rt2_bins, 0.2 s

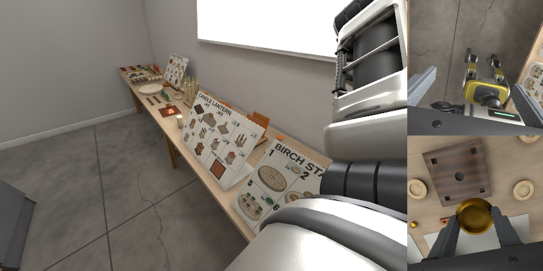R -8 -613 1050, 0 0 -100, -100 1 0, 47. L 305 152 1407, 0 0 -100, 0 -100 0, 110. Base. Head -35 40. Camera 109 -49 1370, 63 -44 -64, -57 -82 0

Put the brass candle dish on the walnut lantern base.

0 128 128 128 128 128 128 171 128 128 128 128 128 128 0 100 128 128 128 128
